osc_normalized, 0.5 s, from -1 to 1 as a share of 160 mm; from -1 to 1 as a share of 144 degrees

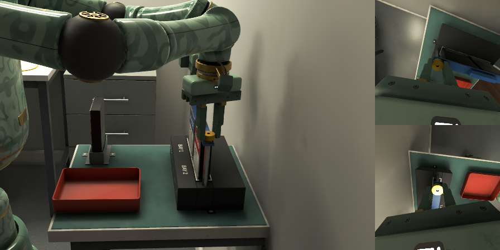R 557 -132 1006, 0 0 -100, -94 -33 0, 25. L 557 118 1002, -1 0 -100, 8 -100 0, 25. Base. Camera 417 -915 1356, 11 91 -39, 99 -10 5

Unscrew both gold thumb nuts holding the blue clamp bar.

[-0.001, -0.004, 0.001, 0.002, 0.002, 0.447, 1.00, 0.003, 0.004, 0.001, 0.002, -0.006, 0.450, 1.00, 0.000, 0.000, 0.000]
